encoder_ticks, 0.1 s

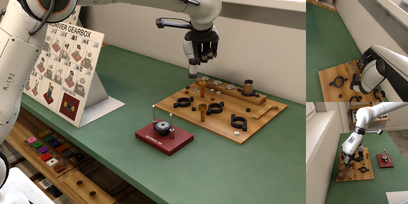R joints 8 31 78 20 60 -81, 753 25 98, -4 3 -100, 77 63 -1, 17, tips 24 40 155, 24 94 156, 9 62 105, -14 57 94, -30 56 84. Torso joints 391. Base. Camera -20 -633 566, 58 65 -49, 71 -70 -8
2137,2406,2940,2278,2727,1131,17,24,40,155,24,94,156,9,62,105,-14,57,94,-30,56,84,391,0,0,2048

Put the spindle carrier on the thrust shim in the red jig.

2109,2487,2825,2257,2712,1185,17,24,40,155,24,94,156,9,62,106,-14,57,94,-30,56,84,391,0,0,2048
